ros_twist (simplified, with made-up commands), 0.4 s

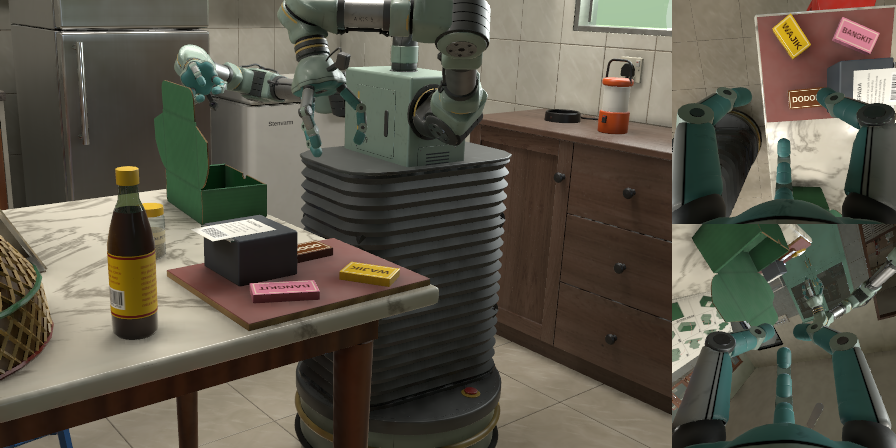R 427 -248 226, 23 95 -19, -49 28 82, 26, tips 0 -21 147, 18 10 147, -18 10 147. L 469 396 207, 0 41 -91, 86 46 21, 80, tips 0 48 147, 42 -24 147, -41 -24 147. Base. Camera 1187 1569 453, -51 -82 -27, -85 53 2

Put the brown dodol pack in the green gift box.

right_twist: {linear: {x: 0.009, y: 0.007, z: -0.002}, angular: {x: 0.00, y: 0.01, z: 0.00}}
right_gripper: {position: 0.026}
right_thumb: {thumb_x: 0.000, thumb_y: 0.000, thumb_z: 0.000}
right_index: {index_x: 0.000, index_y: 0.000, index_z: 0.000}
right_middle: {middle_x: 0.000, middle_y: 0.000, middle_z: 0.000}
left_twist: {linear: {x: 0.008, y: 0.006, z: -0.008}, angular: {x: 0.00, y: 0.01, z: 0.00}}
left_gripper: {position: 0.080}
left_thumb: {thumb_x: 0.000, thumb_y: 0.000, thumb_z: 0.000}
left_index: {index_x: 0.000, index_y: 0.000, index_z: 0.000}
left_middle: {middle_x: 0.000, middle_y: 0.000, middle_z: 0.000}
cmd_vel: {linear: {x: 0.148, y: 0.112}, angular: {z: -0.091}}
